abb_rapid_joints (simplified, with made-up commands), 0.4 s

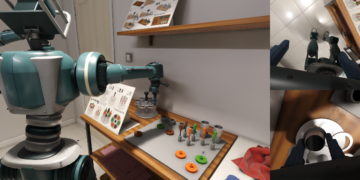R joints 85 54 -99 55 -84 77 -88, 539 -489 107, 0 0 -100, -100 4 0, 47. L joints 124 49 -86 122 125 -102 77, 309 170 389, 0 0 -100, 0 -100 0, 110. Torso joints 463. Base. Camera -552 -432 511, 96 8 -28, 8 -100 -1
T_ROB_R: MoveAbsJ [85.1,54.2,-99.3,54.5,-84.4,77.5,-88.1], v10, fine, tool0;
T_ROB_R: g_MoveTo 47.0;
T_ROB_L: MoveAbsJ [124.4,49.1,-86.4,121.8,125.5,-102.3,77.4], v10, fine, tool0;
T_ROB_L: g_MoveTo 110.0;
Set_torso [462.8];
Set_base [0.0,0.0,0.0];

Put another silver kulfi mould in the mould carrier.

T_ROB_R: MoveAbsJ [86.2,54.7,-99.1,55.3,-84.7,78.6,-87.7], v20, fine, tool0;
T_ROB_R: g_MoveTo 51.2;
T_ROB_L: MoveAbsJ [124.4,49.2,-86.3,121.8,125.5,-102.3,77.4], v10, fine, tool0;
